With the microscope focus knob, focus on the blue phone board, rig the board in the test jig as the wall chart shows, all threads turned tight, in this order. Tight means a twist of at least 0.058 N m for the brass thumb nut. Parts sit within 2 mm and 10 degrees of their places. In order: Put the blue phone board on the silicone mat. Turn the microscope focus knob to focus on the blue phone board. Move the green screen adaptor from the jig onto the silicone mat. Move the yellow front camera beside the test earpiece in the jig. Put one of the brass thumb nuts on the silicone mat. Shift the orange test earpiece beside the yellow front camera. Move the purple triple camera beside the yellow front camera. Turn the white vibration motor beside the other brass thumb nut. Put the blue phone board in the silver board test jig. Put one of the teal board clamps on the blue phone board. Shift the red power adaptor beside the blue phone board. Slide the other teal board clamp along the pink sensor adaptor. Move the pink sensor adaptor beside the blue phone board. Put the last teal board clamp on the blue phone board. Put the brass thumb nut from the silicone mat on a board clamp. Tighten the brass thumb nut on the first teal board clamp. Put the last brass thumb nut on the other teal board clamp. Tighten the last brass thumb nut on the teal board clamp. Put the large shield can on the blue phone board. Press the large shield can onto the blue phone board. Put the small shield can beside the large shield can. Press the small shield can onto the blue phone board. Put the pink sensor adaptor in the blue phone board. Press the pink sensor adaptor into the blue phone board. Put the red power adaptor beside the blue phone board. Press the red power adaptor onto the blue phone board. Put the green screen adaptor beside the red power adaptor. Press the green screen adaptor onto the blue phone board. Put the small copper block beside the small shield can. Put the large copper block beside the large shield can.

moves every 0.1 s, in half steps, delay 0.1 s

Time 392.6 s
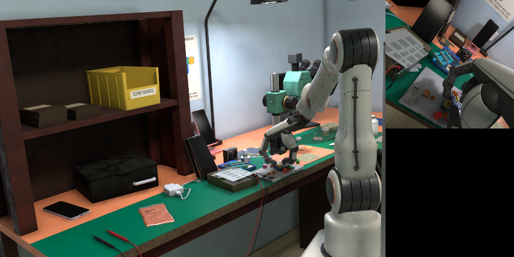C513 R568635650499600503433498575000t512554655i539579657m509564596r486560586l469558578e594526534

Rt505504499i497497499m500500501
Rt505503499i497498499r500500501
Rt506502499i496498498m500500501l501500501
Rt507502498i496498498
Rt508502498i496498498
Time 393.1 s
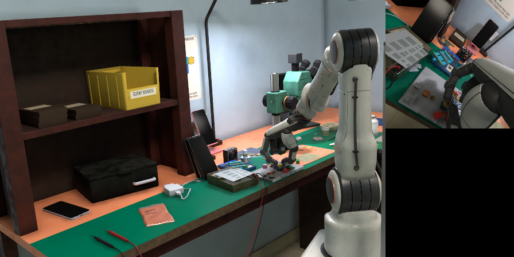C513 R568634650499600503433498575000t514554656i535578658m509564598r486559587l469558579e594526533

Rt508502498i495498498
Rt508503498i495497498
Rt507503498i496497498m500500501
hold
Rt503499499i498502499
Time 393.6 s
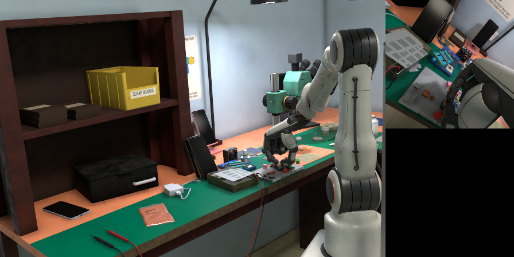C513 R568634650499600503433498575000t523551655i527580658m509564598r486559588l469558579e594526534

Rt502496500i499505500r500500501
Rt501495500i499505500
Rt496497500i503503500
Rt491500500i509499500
Rt487504500i512496500
